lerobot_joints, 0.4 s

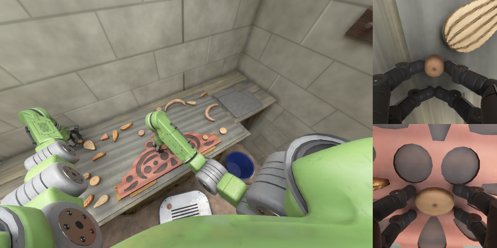R joints -35 -11 60 62 123 144 46, 424 42 50, 0 0 -100, -38 93 0, 46, tips 18 -31 147, 18 31 146, -18 34 146, -18 -34 146. L joints 37 61 -10 39 144 110 115, 567 568 35, 0 1 -100, -99 -14 0, 20, tips 18 17 147, 18 -20 146, -18 -6 142, -18 6 142. Torso joints 710. Base. Camera 104 -12 725, 55 -12 -83, -21 -98 0
{"right_j1.pos": -34.8, "right_j2.pos": -10.9, "right_j3.pos": 59.5, "right_j4.pos": 62.2, "right_j5.pos": 123.3, "right_j6.pos": 143.8, "right_j7.pos": 45.7, "right_grip.pos": 36, "right_thumb_x.pos": 18.3, "right_thumb_y.pos": -31.1, "right_thumb_z.pos": 146.6, "right_index_x.pos": 18.4, "right_index_y.pos": 30.6, "right_index_z.pos": 146.2, "right_middle_x.pos": -18.4, "right_middle_y.pos": 33.9, "right_middle_z.pos": 146.2, "right_ring_x.pos": -18.4, "right_ring_y.pos": -33.5, "right_ring_z.pos": 146.1, "left_j1.pos": 37.2, "left_j2.pos": 61.4, "left_j3.pos": -9.8, "left_j4.pos": 39.2, "left_j5.pos": 144.2, "left_j6.pos": 110.2, "left_j7.pos": 115.3, "left_grip.pos": 16, "left_thumb_x.pos": 18.4, "left_thumb_y.pos": 16.6, "left_thumb_z.pos": 146.6, "left_index_x.pos": 18.4, "left_index_y.pos": -19.8, "left_index_z.pos": 146.5, "left_middle_x.pos": -18.4, "left_middle_y.pos": -6.4, "left_middle_z.pos": 142.5, "left_ring_x.pos": -18.4, "left_ring_y.pos": 6.3, "left_ring_z.pos": 142.3, "t1.pos": 710.2, "forward.pos": 0.0, "left.pos": 0.0, "turn_left.pos": 0.0}

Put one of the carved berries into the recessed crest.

{"right_j1.pos": -34.3, "right_j2.pos": -12.6, "right_j3.pos": 66.2, "right_j4.pos": 59.7, "right_j5.pos": 118.9, "right_j6.pos": 149.3, "right_j7.pos": 40.3, "right_grip.pos": 34, "right_thumb_x.pos": 18.0, "right_thumb_y.pos": -30.4, "right_thumb_z.pos": 146.5, "right_index_x.pos": 18.4, "right_index_y.pos": 29.6, "right_index_z.pos": 146.1, "right_middle_x.pos": -18.4, "right_middle_y.pos": 30.9, "right_middle_z.pos": 146.2, "right_ring_x.pos": -18.4, "right_ring_y.pos": -30.2, "right_ring_z.pos": 146.1, "left_j1.pos": 36.8, "left_j2.pos": 56.7, "left_j3.pos": -4.7, "left_j4.pos": 47.9, "left_j5.pos": 136.8, "left_j6.pos": 123.7, "left_j7.pos": 106.2, "left_grip.pos": 5, "left_thumb_x.pos": 18.4, "left_thumb_y.pos": 5.6, "left_thumb_z.pos": 142.6, "left_index_x.pos": 18.4, "left_index_y.pos": -3.9, "left_index_z.pos": 141.6, "left_middle_x.pos": -18.4, "left_middle_y.pos": -5.6, "left_middle_z.pos": 141.6, "left_ring_x.pos": -18.4, "left_ring_y.pos": 4.3, "left_ring_z.pos": 141.7, "t1.pos": 710.2, "forward.pos": 0.0, "left.pos": 0.1, "turn_left.pos": 0.0}
